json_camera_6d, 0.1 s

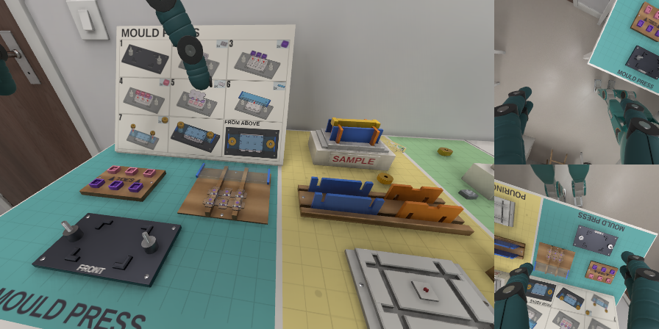R -113 -69 138, 0 82 57, -98 11 -16, 126, tips 0 -75 146, 12 74 147, -12 74 147. L -459 -29 22, 0 82 57, 98 -11 17, 126, tips 0 75 145, 12 -74 147, -12 -74 147. Base. Head -12 34. Camera 242, 0 -82 -57
{"right": {"position": [-0.113, -0.069, 0.138], "rotation": [0.199, 0.554, -0.808, -0.980, 0.112, -0.164], "gripper": 0.126, "thumb": [0.000, -0.075, 0.146], "index": [0.012, 0.074, 0.147], "middle": [-0.012, 0.074, 0.147]}, "left": {"position": [-0.459, -0.029, 0.022], "rotation": [-0.201, -0.554, 0.808, 0.980, -0.114, 0.166], "gripper": 0.126, "thumb": [0.000, 0.075, 0.145], "index": [0.012, -0.074, 0.147], "middle": [-0.012, -0.074, 0.147]}, "base": [0.000, 0.000, 0.000], "head": [-0.202, 0.601]}

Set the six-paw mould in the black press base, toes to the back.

{"right": {"position": [-0.113, -0.069, 0.138], "rotation": [0.199, 0.554, -0.808, -0.980, 0.112, -0.164], "gripper": 0.126, "thumb": [0.000, -0.075, 0.146], "index": [0.012, 0.074, 0.147], "middle": [-0.012, 0.074, 0.147]}, "left": {"position": [-0.461, -0.028, 0.024], "rotation": [-0.227, -0.557, 0.799, 0.974, -0.137, 0.181], "gripper": 0.126, "thumb": [0.000, 0.075, 0.145], "index": [0.012, -0.074, 0.147], "middle": [-0.012, -0.074, 0.147]}, "base": [0.000, 0.000, 0.000], "head": [-0.201, 0.601]}
